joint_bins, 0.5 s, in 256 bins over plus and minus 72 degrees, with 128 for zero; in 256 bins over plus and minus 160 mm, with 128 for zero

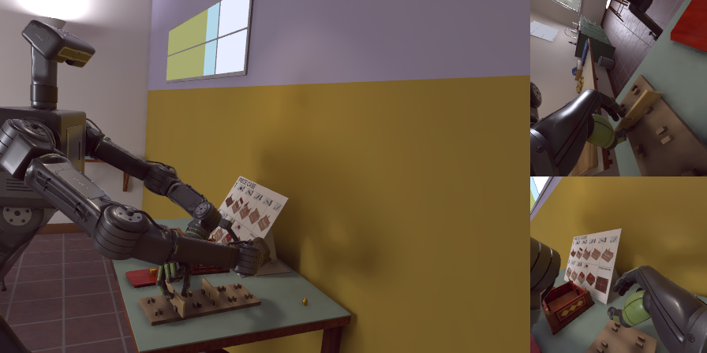R joints 59 33 -72 54 -30 52 133, 584 -97 124, -24 77 -59, 79 51 34, 30, tips 15 25 124, 24 70 126, 6 70 126, -10 40 66, -22 39 60. L joints 66 -5 -86 58 111 -67 -119, 403 -188 54, 16 -44 -88, 94 33 0, 21, tips 15 -29 124, 23 -65 126, 6 -65 125, -10 -41 66, -22 -39 60. Torso joints 455. Base. Camera 389 -1193 535, 21 97 -15, 98 -20 10

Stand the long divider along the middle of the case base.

128 128 128 128 128 128 128 80 128 128 128 128 128 128 128 128 128 128 128 128 128 128 128 126 127 128 126 127 128 126 55 128 128 128 128 128 128 128 128 128 128 128 128 128 128 128 128 128 128 128
